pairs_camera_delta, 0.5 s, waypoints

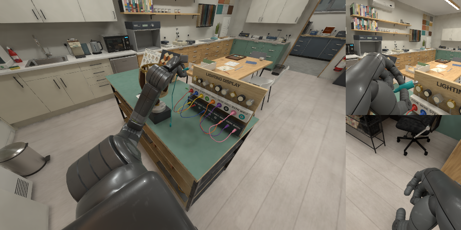R 696 403 276, 15 32 94, 83 47 -29, 15, tips 17 26 106, 17 68 108, 6 43 74, -10 40 66, -22 39 60. L 62 -221 575, 64 6 77, 23 94 -27, 1, tips 17 -35 106, 19 -56 108, 6 -45 62, -10 -44 56, -22 -42 51. Base. Head 52 40. Camera 614, 0 -76 -65

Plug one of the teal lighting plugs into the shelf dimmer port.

R: position x=+1 y=+1 z=+0 rotation rx=+0.1 ry=+0.0 rz=-0.1 grip=+1 thumb thumb_x=+0 thumb_y=+0 thumb_z=+0 index index_x=+0 index_y=+0 index_z=+0 middle middle_x=+0 middle_y=+0 middle_z=+0 ring ring_x=+0 ring_y=+0 ring_z=+0 little little_x=+0 little_y=+0 little_z=+0 | L: position x=+77 y=+86 z=+29 rotation rx=-15.7 ry=-8.3 rz=-5.7 grip=-1 thumb thumb_x=+2 thumb_y=-15 thumb_z=-8 index index_x=+4 index_y=+15 index_z=-11 middle middle_x=+0 middle_y=+0 middle_z=+0 ring ring_x=+0 ring_y=+1 ring_z=+0 little little_x=+0 little_y=+0 little_z=+0 | base forward=+0 left=+0 turn_left=+0.0 | head pan=-0.1 tilt=+0.0
